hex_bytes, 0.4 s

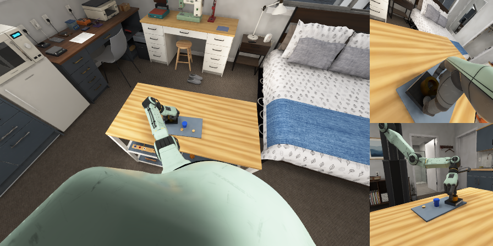R -101 838 576, 1 100 -1, 96 0 28, 37, tips 19 18 140, 20 95 141, 8 53 76, -13 52 68. Camera 884, 1 84 53, 100 -1 0

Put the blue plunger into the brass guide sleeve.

802804799800800800B9C82982E77180C7D77998007F98A58007D689A
